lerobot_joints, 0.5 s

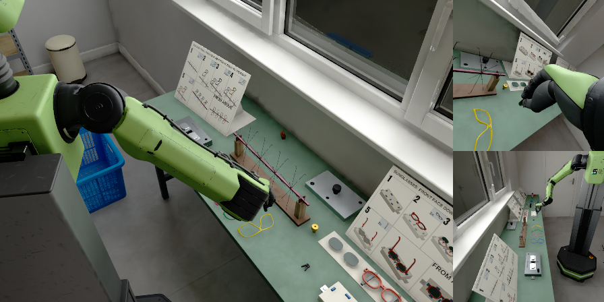R joints -40 52 111 -97 131, 171 -529 205, -7 -25 -97, -25 -93 26, 1, tips 15 38 124, 24 52 125, 6 55 125, -10 43 56. Torso joints 871. Base. Camera -566 -370 1151, 72 -5 -69, -10 -99 -3
{"j1.pos": -40.4, "j2.pos": 51.7, "j3.pos": 111.0, "j4.pos": -96.9, "j5.pos": 130.8, "grip.pos": 1, "thumb_x.pos": 15.3, "thumb_y.pos": 37.6, "thumb_z.pos": 123.7, "index_x.pos": 24.4, "index_y.pos": 51.9, "index_z.pos": 125.5, "middle_x.pos": 6.3, "middle_y.pos": 55.3, "middle_z.pos": 125.3, "ring_x.pos": -10.0, "ring_y.pos": 43.1, "ring_z.pos": 55.7, "t1.pos": 871.5, "forward.pos": 0.0, "left.pos": 0.0, "turn_left.pos": 0.0}

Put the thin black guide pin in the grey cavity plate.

{"j1.pos": -39.4, "j2.pos": 51.7, "j3.pos": 111.8, "j4.pos": -99.4, "j5.pos": 130.4, "grip.pos": 1, "thumb_x.pos": 16.3, "thumb_y.pos": 47.6, "thumb_z.pos": 120.7, "index_x.pos": 22.4, "index_y.pos": 45.9, "index_z.pos": 123.5, "middle_x.pos": 5.7, "middle_y.pos": 47.8, "middle_z.pos": 121.8, "ring_x.pos": -9.9, "ring_y.pos": 42.4, "ring_z.pos": 56.2, "t1.pos": 871.5, "forward.pos": 0.0, "left.pos": 0.0, "turn_left.pos": 0.0}
